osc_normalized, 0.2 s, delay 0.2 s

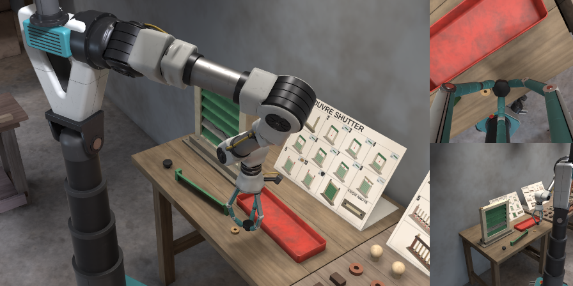R 234 -425 77, 0 0 -100, -100 -3 0, 29, tips 0 -21 198, 18 11 199, -18 10 199. Base. Camera -870 -965 1206, 71 42 -56, 52 -86 0

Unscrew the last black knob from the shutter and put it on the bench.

[-0.003, 0.000, -0.064, 0.000, 0.000, 0.000, 0.84, 0.000, -0.032, 0.014, 0.028, 0.025, 0.012, -0.038, 0.022, 0.017, 0.000, 0.000, 0.000]
